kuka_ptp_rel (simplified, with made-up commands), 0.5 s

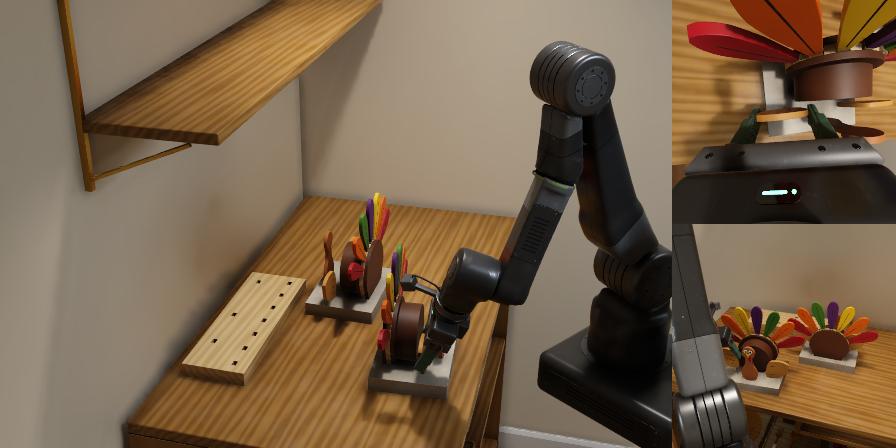R joints -75 33 124 -63 28 92, 273 332 93, 44 4 -90, 60 -76 26, 66. Torso joints 456. Base. Camera -725 1341 1046, 70 -56 -44, -63 -77 -2

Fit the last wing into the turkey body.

PTP_REL {A1 0.85, A2 1.99, A3 0.66, A4 -5.33, A5 -1.35, A6 5.08}
GRIP(56.4)
